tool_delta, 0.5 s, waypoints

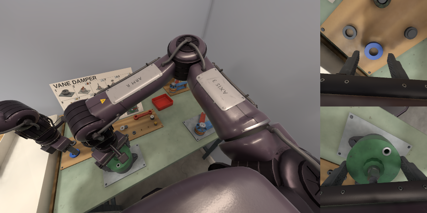R -177 481 160, 0 100 0, -54 0 -84, 103. L -437 528 204, 1 100 0, 95 -1 -32, 57. Base. Camera 572, 0 72 69, 100 0 0

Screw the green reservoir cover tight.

R502500500500500501507 L500500500 B500500500
